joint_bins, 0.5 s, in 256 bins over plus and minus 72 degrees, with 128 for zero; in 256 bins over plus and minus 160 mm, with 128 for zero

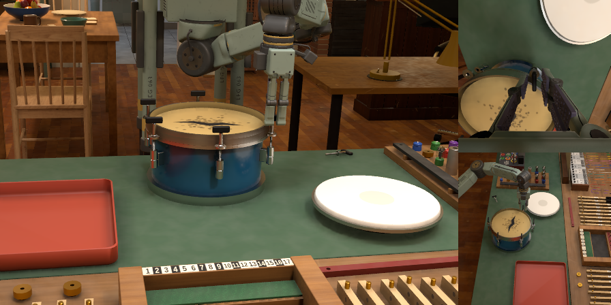R joints -52 111 80 83 -110 -102 55, 764 64 182, 0 0 -100, 100 -1 0, 26. Torso joints 607. Base. Camera 2029 -320 554, -92 21 -33, 21 98 4

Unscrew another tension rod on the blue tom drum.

128 128 128 128 128 128 128 0 128 128 128 128
